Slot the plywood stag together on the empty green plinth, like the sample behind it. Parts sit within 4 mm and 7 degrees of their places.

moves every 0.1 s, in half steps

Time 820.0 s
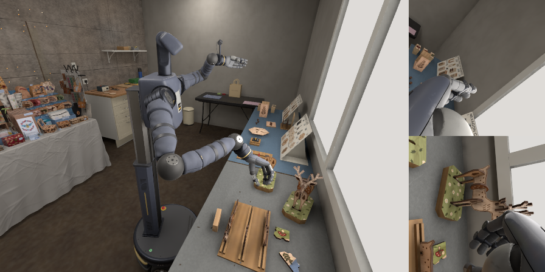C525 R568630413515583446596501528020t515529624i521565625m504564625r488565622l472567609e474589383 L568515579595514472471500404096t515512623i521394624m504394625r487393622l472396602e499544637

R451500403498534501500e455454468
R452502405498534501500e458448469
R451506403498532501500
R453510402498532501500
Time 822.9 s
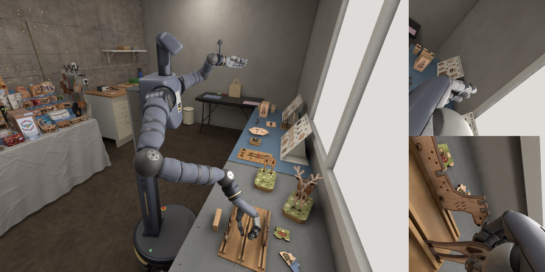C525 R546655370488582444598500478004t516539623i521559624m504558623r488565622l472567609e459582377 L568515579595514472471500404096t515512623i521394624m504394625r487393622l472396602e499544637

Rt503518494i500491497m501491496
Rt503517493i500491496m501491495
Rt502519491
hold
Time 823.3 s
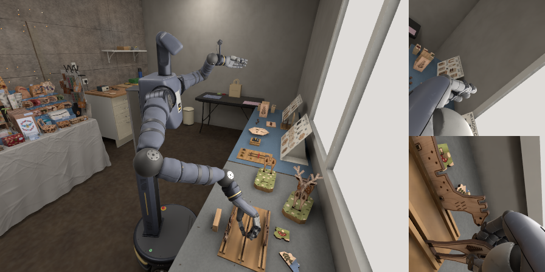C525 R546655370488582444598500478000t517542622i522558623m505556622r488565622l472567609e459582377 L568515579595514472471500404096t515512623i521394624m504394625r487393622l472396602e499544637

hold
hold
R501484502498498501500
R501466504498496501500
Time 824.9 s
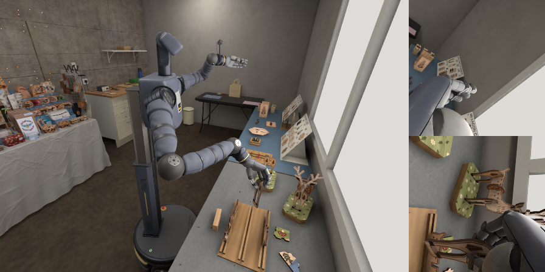C525 R568636417518577438590513542000t518543622i522559623m505556622r488565622l472567609e475591384 L568515579595514472471500404096t515512623i521394624m504394625r487393622l472396602e499544637

R537490584497462508500
R539490583496464506500
R537492584496464506500
R538492586496464506500
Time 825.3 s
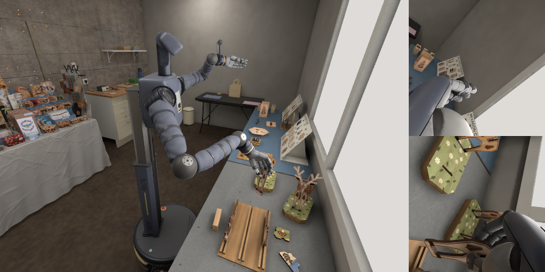C525 R576634435530576442574519564000t518543622i522559623m505556622r488565622l472567609e486595391 L568515579595514472471500404096t515512623i521394624m504394625r487393622l472396602e499544637

R538494586496464506500
R541494587496464506500
R541494589496462506500
R540496592496462506500
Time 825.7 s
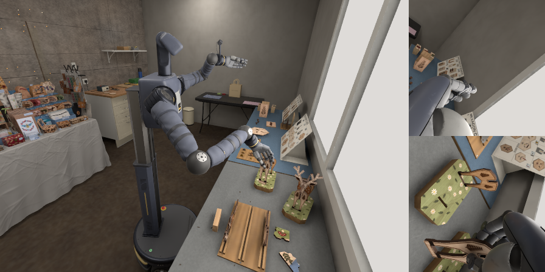C525 R586633455542576449553525581000t518543622i522559623m505556622r488565622l472567609e499597401 L568515579595514472471500404096t515512623i521394624m504394625r487393622l472396602e499544637

R540500592496464506500
R541506589496466506500
R538514580498472505500
R530522566500476504500
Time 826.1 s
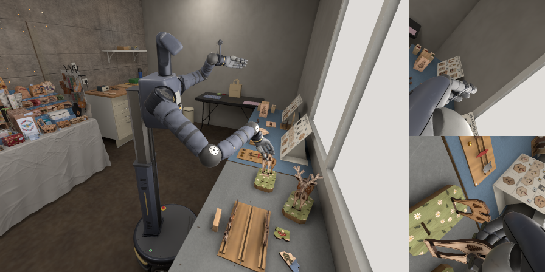C525 R595635473549576458532529590000t518543622i522559623m505556622r488565622l472567609e510596414 L568515579595514472471500404096t515512623i521394624m504394625r487393622l472396602e499544637

R520532546499480503500
R512538525499486503500
R504536511499492503500
R501530504500496500500
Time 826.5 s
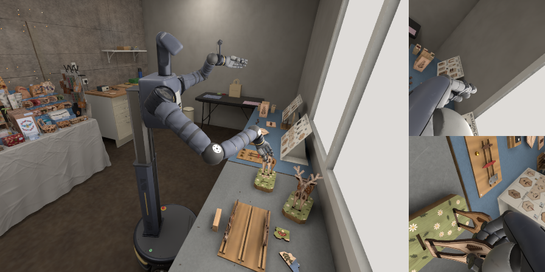C525 R597643479551577461523531592000t518543622i522559623m505556622r488565622l472567609e513598420 L568515579595514472471500404096t515512623i521394624m504394625r487393622l472396602e499544637

R500518500
R497508499
hold
R499500498
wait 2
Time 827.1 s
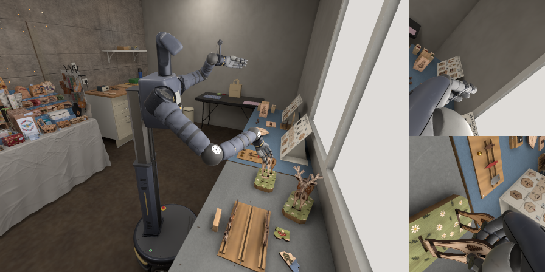C525 R597645479551577462523531592000t518543622i522559623m505556622r488565622l472567609e512599420 L568515579595514472471500404096t515512623i521394624m504394625r487393622l472396602e499544637

R502508499
R504516499497500499500
R502520499
R500518500
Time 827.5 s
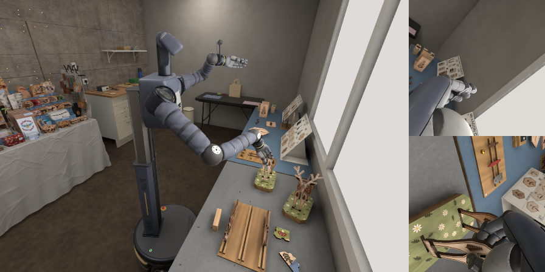C525 R598647478552576461523532592000t518543622i522559623m505556622r488565622l472567609e512599421 L568515579595514472471500404096t515512623i521394624m504394625r487393622l472396602e499544637

R500518500
R500516500
hold
hold
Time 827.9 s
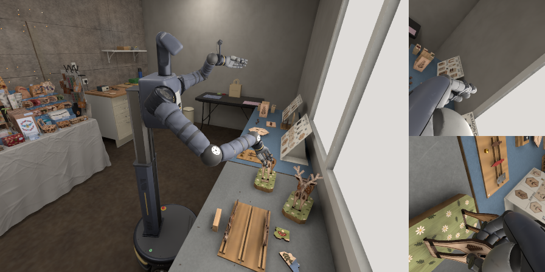C525 R598650478552576461523532592000t518543622i522559623m505556622r488565622l472567609e512600421 L568515579595514472471500404096t515512623i521394624m504394625r487393622l472396602e499544637

hold
R499502498504502500500e500494494
R500500496515502500500e494496485
R502500495524500501500
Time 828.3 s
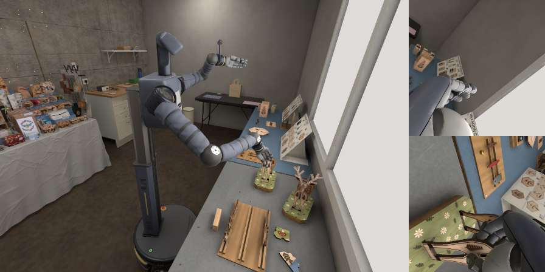C525 R598650478551579466524525594000t517543622i522559623m505557622r488565622l472567609e511600420 L568515579595514472471500404096t515512623i521394624m504394625r487393622l472396602e499544637

R500500494530500499500
R498500494527500498500
R494498491522500496500
R494500491515500494500
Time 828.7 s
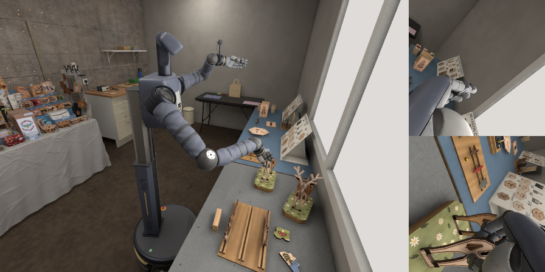C525 R597650477553582480524508597000t517543621i522559623m505558622r488565622l472567609e507602415 L568515579595514472471500404096t515512623i521394624m504394625r487393622l472396602e499544637

R494498490510502494500
R494500490509502496500
R494500490509502496500
R494500490507500497500
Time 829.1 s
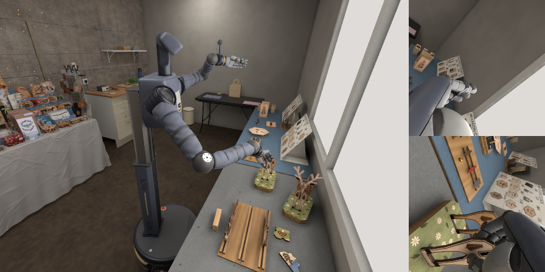C525 R596650475556582485525500597000t517543621i522559623m505558622r488565622l472567609e503603411 L568515579595514472471500404096t515512623i521394624m504394625r487393622l472396602e499544637

R494500490506500498500
R495500487503502497500
R494502490500502496500
R494502491496500495500
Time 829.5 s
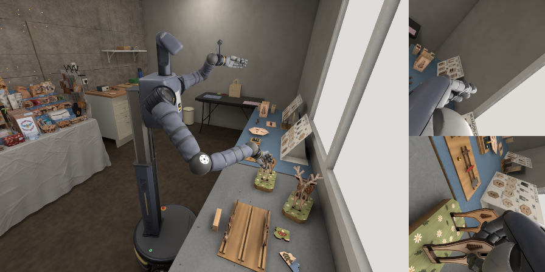C525 R595650473558580486526498597000t517543621i522559623m505557622r488565622l472567609e500603409 L568515579595514472471500404096t515512623i521394624m504394625r487393622l472396602e499544637

R497504493493500498500
R500508496494498500500
R503512497494498502500
R507514495
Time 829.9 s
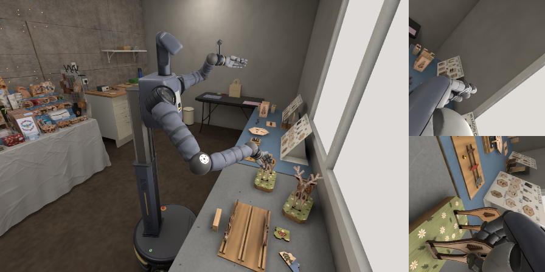C525 R595651472558579483525502597000t517543621i522559623m505557622r488565622l472567609e500603409 L568515579595514472471500404096t515512623i521394624m504394625r487393622l472396602e499544637

R507514495499500503500
R509514494502500506500
R509514494503500507500
R509514494503500507500
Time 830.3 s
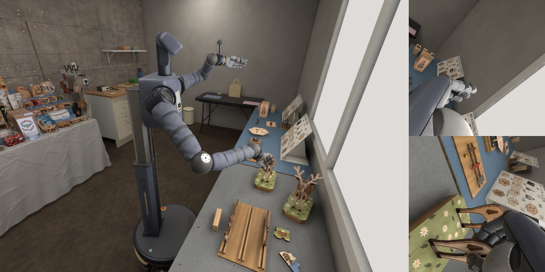C525 R596653471556582484525502597000t517543621i522559623m505557622r488565622l472567609e501602410 L568515579595514472471500404096t515512623i521394624m504394625r487393622l472396602e499544637

R509514496504500509500
R509514496504498509500
R507514497503498507500
hold
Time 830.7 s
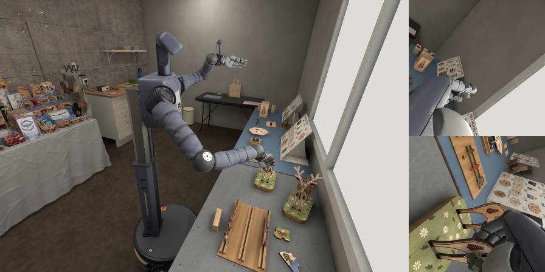C525 R597653471552585487524500597000t517543621i522559623m505557622r488565622l472567609e503601411 L567515579595514472471500404096t515512623i521394624m504394625r487393622l472396602e499544637

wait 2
Rt501513494i499493497m500494497
R502512495t500505498i500498499m500498499
R502500495t500499500i500501500m500501500r500501500l500501500
R503482497t500498500i500502500m500502500r500503500l500503500
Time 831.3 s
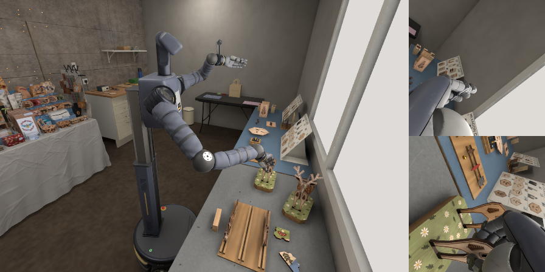C525 R597653471551585487524500597002t517542621i522560623m505558622r488566622l472567609e504601411 L567515579595514472471500404096t515512623i521394624m504394625r487393622l472396602e499544637

R504464499t500498500r500501500l500501500
R502452499r500499500l500499500
R497448499500506500500
R498444494500512500500m500499500
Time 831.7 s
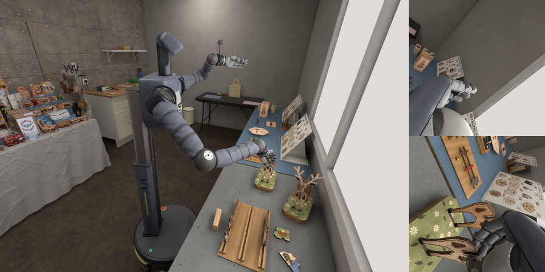C525 R598645470551585486526501597005t517540622i522562623m505559622r488566622l472568609e504598409 L568515579595514472471500404096t515512623i521394624m504394625r487393622l472396602e499544637

R496448484500518500500
R493456471503522501500t499496501i500501501m500501501
R488468453503526501500t499493502m500504502
R483478440501530502500t498491503i499501502m500505503
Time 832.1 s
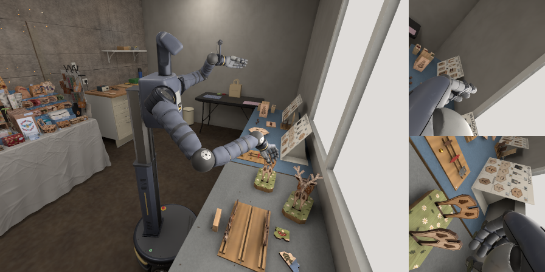C525 R596635464548585479540500591009t517537622i522563624m505560623r488566622l472567609e502596404 L568515579595514472471500404096t515512623i521394624m504394625r487393622l472396602e499544637

R480488433501534502500i499501501
R479496431502536499500t499495501i499501501m499503501
R481502430502536499500
R482506432501536502500i500501500
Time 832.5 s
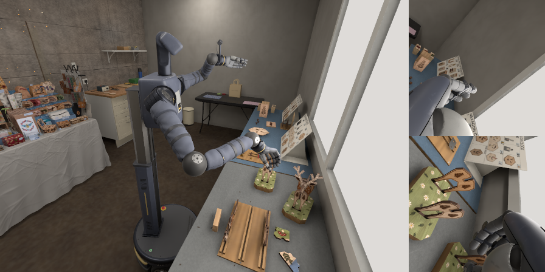C525 R592634449541586469563499578019t515530624i521564625m504564625r488565622l472567609e494596398 L568515579595514472471500404096t515512623i521394624m504394625r487393622l472396602e499544637

R482510432501536502500
R483512434501536502500
R482512436500536500500
R482514436500538500500
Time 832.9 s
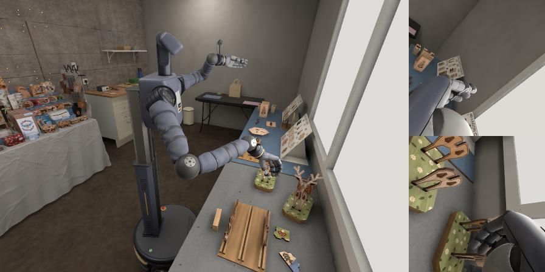C525 R587636434530586460581499559020t515529624i521564625m504565625r488565622l472567609e488597394 L568515579595514472471500404096t515512623i521394624m504394625r487393622l472396602e499544637

R482518436501538502500
R484520437501536502500
R484520437501536502500
R482522436501536502500
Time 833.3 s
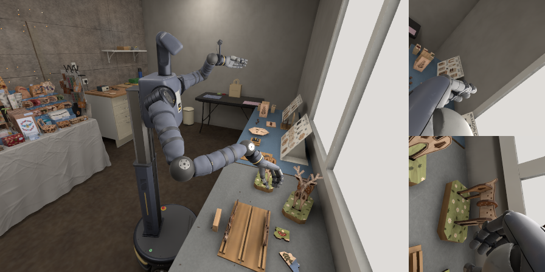C525 R583640420517587454594499534020t515529624i521564625m504565625r488565622l472567609e483599393 L568515579595514472471500404096t515512623i521394624m504394625r487393622l472396602e499544637

R483524436500536500500e484502493
R483528436500536500500e487502494
R483532436500536500500
R481538434503536501500
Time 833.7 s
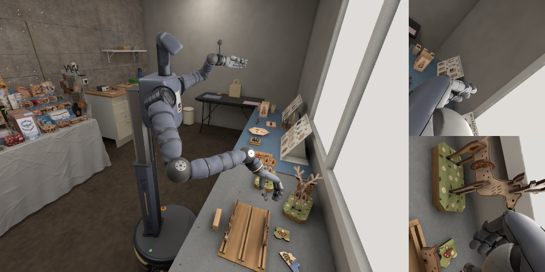C525 R579646406504588452600499508020t515529624i521564625m504565625r488565622l472567609e480600392 L568515579595514472471500404096t515512623i521394624m504394625r487393622l472396602e499544637

R482542438503536501500
R484546442501534502500
R487548451500530500500
R490548463500524500500
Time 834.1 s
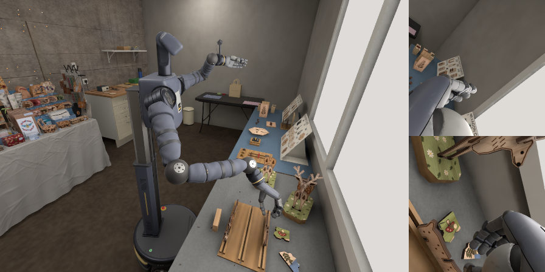C525 R575656394492588454598500483020t515529624i521564625m504565625r488565622l472567609e479603394 L568515579595514472471500404096t515512623i521394624m504394625r487393622l472396602e499544637

R494540479500514500500
R498528490498508501500
R499516498
R501506502
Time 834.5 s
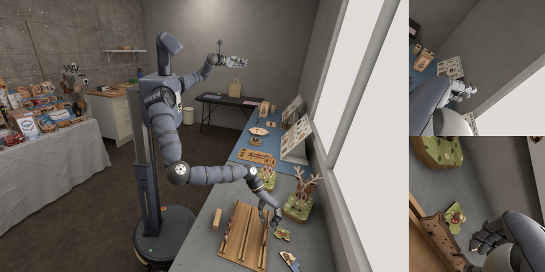C525 R574662391488588454597500475020t515529624i521564625m504565625r488565622l472567609e480606396 L568515579595514472471500404096t515512623i521394624m504394625r487393622l472396602e499544637

hold
hold
hold
R500514500
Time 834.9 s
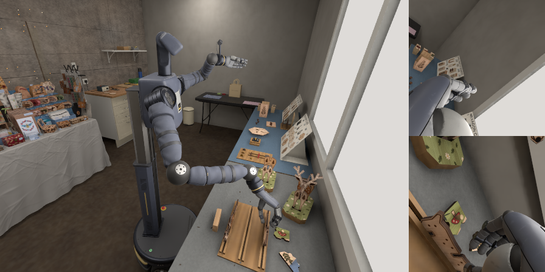C525 R574663391488588454597500475020t515529624i521564625m504565625r488565622l472567609e480606396 L568515579595514472471500404096t515512623i521394624m504394625r487393622l472396602e499544637

R500532500
R501544502
R500542500
R498534501
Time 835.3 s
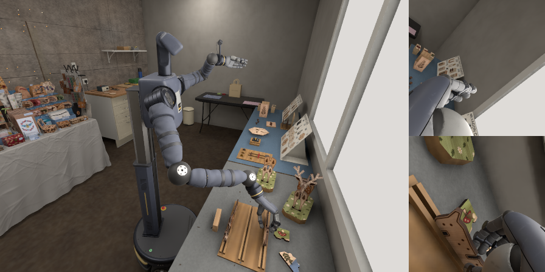C525 R574671391488588454597500475020t515529624i521564625m504565625r488565622l472567609e480608399 L568515579595514472471500404096t515512623i521394624m504394625r487393622l472396602e499544637

R498526501
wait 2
R500500500
hold
R500500500t500507500i500496500m500495501
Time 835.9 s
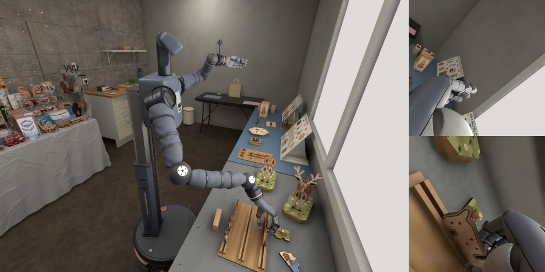C525 R574674391488588454597500475020t515529624i521564625m504565625r488565622l472567609e480610400 L568515579595514472471500404096t515512623i521394624m504394625r487393622l472396602e499544637

Rt502517496i500491497m501491496
Rt502518495i500491497m501491496
Rt503518494i500491497m501491496
Rt503518492i500491496m500492495
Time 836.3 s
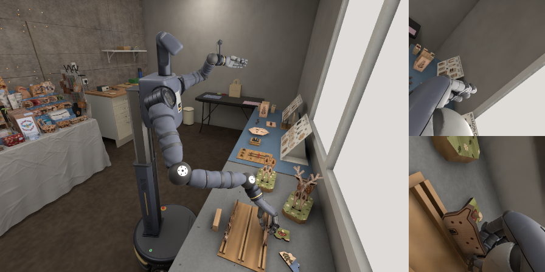C525 R574674391488588454597500475002t517541622i522558623m505557622r488565622l472567609e480610400 L568515579595514472471500404096t515512623i521394624m504394625r487393622l472396602e499544637

Rt503520490m500492495
hold
hold
hold
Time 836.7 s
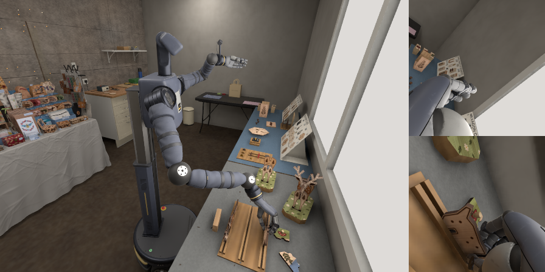C525 R574674391488588454597500475000t517542622i522558623m504557622r488565622l472567609e480610400 L568515579595514472471500404096t515512623i521394624m504394625r487393622l472396602e499544637

Rt502518491
hold
hold
R501488502
R502476506
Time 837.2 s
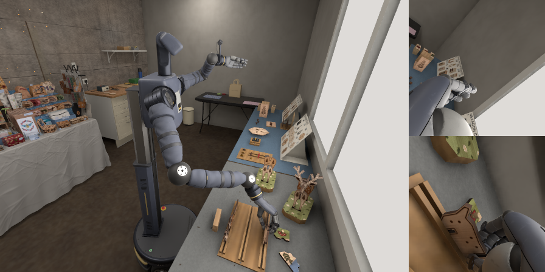C525 R574672391488588454597500475000t517542622i522558623m504557622r488565622l472567609e480609400 L568515579595514472471500404096t515512623i521394624m504394625r487393622l472396602e499544637

R508472520
R515472537
R519466555e526500516
R524458568502502499500e533498519
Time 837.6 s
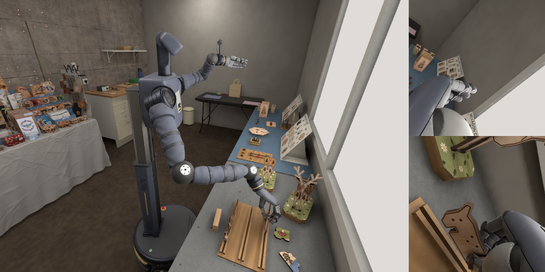C525 R578665400488588454597500475000t518543621i523559623m504557621r488565622l472567609e483609402 L568515579595514472471500404096t515512623i521394624m504394625r487393622l472396602e499544637

R528450577e539502528
R528446583
R529442585
R527442586
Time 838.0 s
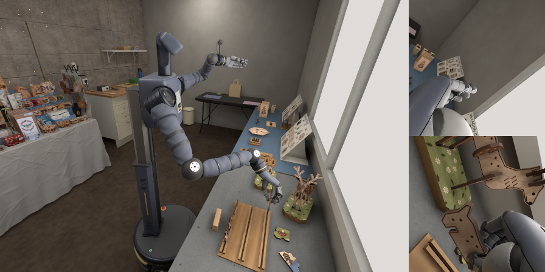C525 R584654418488589455597500474000t518543621i523559623m504557621r488565622l472567609e492610409 L568515579595514472471500404096t515512623i521394624m504394625r487393622l472396602e499544637

R528442588502500499500
R528444588
R527446586
R526448589
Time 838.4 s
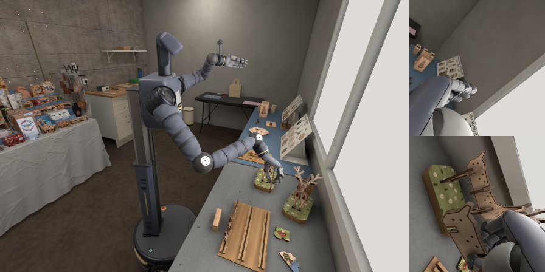C525 R590642437489589456597500474000t518543621i523559623m504557621r488565622l472567609e503609420 L568515579595514472471500404096t515512623i521394624m504394625r487393622l472396602e499544637

R527448590e553480559
R527450590502500499500
R526454593
R525460596
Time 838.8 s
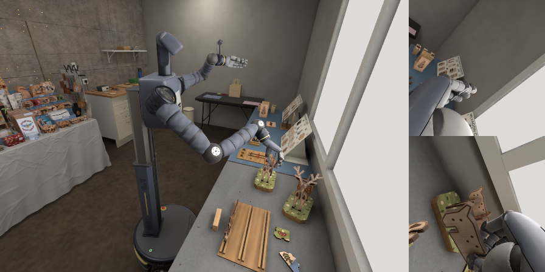C525 R595632457489589457597500474000t518543621i523559623m504557621r488565622l472567609e513605433 L568515579595514472471500404096t515512623i521394624m504394625r487393622l472396602e499544637

R525466597
R525474596502502499500
R521488591
R516502580
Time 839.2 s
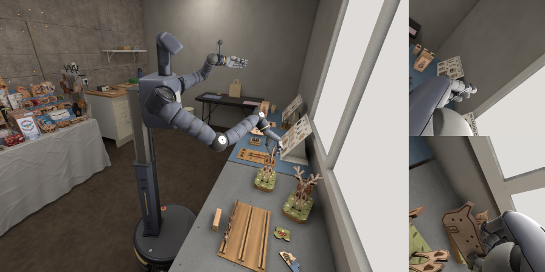C525 R600628477488590457596500473000t518543621i523559623m504557621r488565622l472567609e521599451 L568515579595514472471500404096t515512623i521394624m504394625r487393622l472396602e499544637

R512516558e512484547
R508524536e508488525
R502526516e503494507
R500524504e501498497
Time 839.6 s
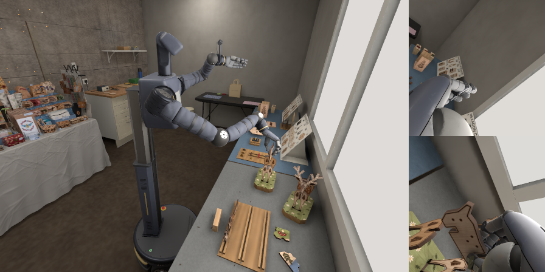C525 R602632484488590457596500473000t518543621i523559623m504557621r488565622l472567609e523596458 L568515579595514472471500404096t515512623i521394624m504394625r487393622l472396602e499544637

R500516500
R500506500
R500502500
hold
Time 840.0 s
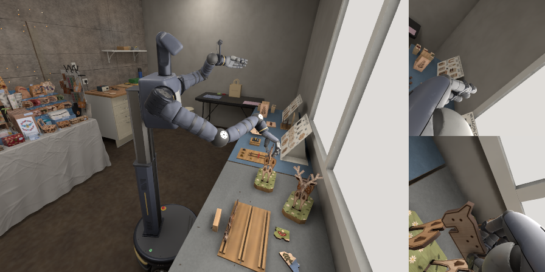C525 R602634484489590457596500473000t518543621i523559623m504557621r488565622l472567609e523597458 L568515579595514472471500404096t515512623i521394624m504394625r487393622l472396602e499544637

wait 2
R500502500
R502506499498500501500
R502508499497500503500
R502508499497500503500e506488504
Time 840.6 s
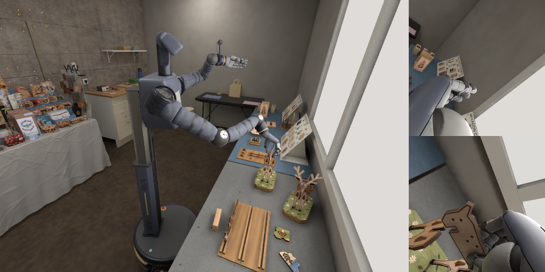C525 R602635483488589457596500473000t518543621i523559623m504557621r488565622l472567609e523596458 L568515579595514472471500404096t515512623i521394624m504394625r487393622l472396602e499544637

R501508502e506488500
R500510500e506492498
R500510500500500500500
R499510498
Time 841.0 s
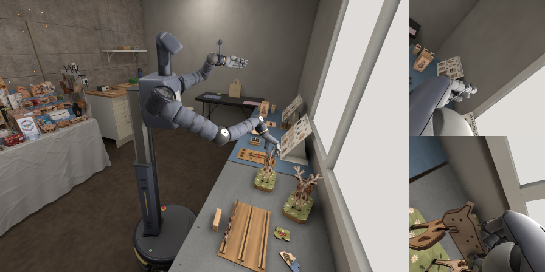C525 R602637484487589456596501473000t518543621i523559623m504557621r488565622l472567609e524595458 L568515579595514472471500404096t515512623i521394624m504394625r487393622l472396602e499544637

R500510500
R500512500e504496499
R500510500e505494496
R499512498e503496497
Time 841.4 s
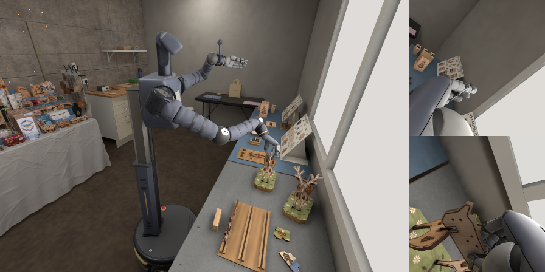C525 R602639484487589456596500473000t518543621i522559623m504556621r488565622l472567609e524594458 L568515579595514472471500404096t515512623i521394624m504394625r487393622l472396602e499544637

R499510498e504498499
hold
hold
hold
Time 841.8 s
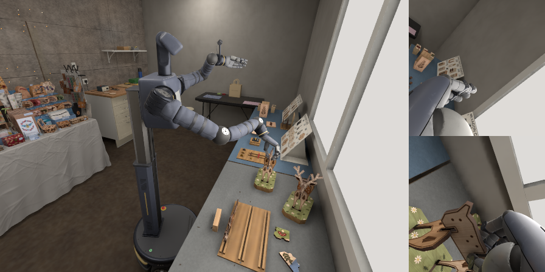C525 R602640484487589456596501473000t518543621i522559623m504556621r488565622l472567609e524594458 L568515579595514472471500404096t515512623i521394624m504394625r487393622l472396602e499544637

R499508498
R499514498
R499516498
R499516496
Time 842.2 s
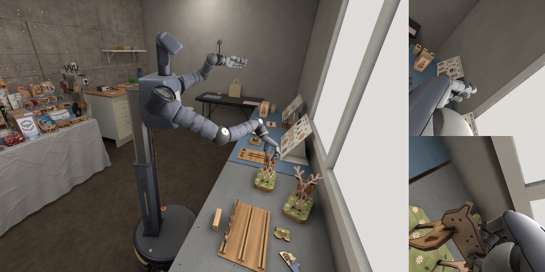C525 R602642484487589456596500473000t518543621i522559623m504556621r488565622l472567609e524594458 L568515579595514472471500404096t515512623i521394624m504394625r487393622l472396602e499544637

R497514493
R496512491
R496510491
R497510493
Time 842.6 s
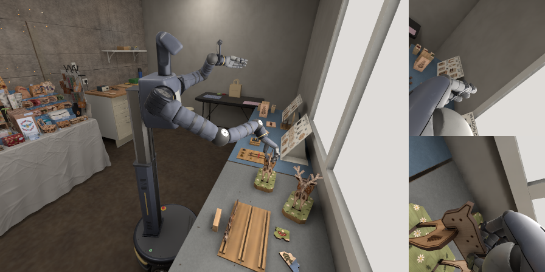C525 R602643483487589456596500473000t518543621i522559623m504556621r488565622l472567609e523595457 L568515579595514472471500404096t515512623i521394624m504394625r487393622l472396602e499544637

R498512494
R499512496
R498510494
R498510494
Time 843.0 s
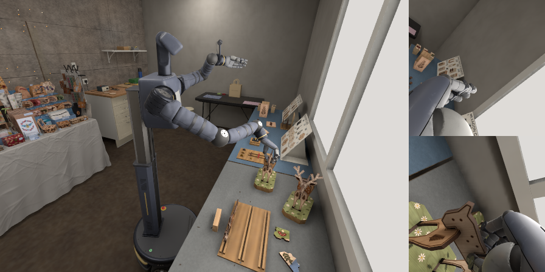C525 R601645482487589456596500473000t518543621i522559623m504556621r488565622l472567609e523596456 L568515579595514472471500404096t515512623i521394624m504394625r487393622l472396602e499544637

R497508493
R496508491
R498510494
R502510499
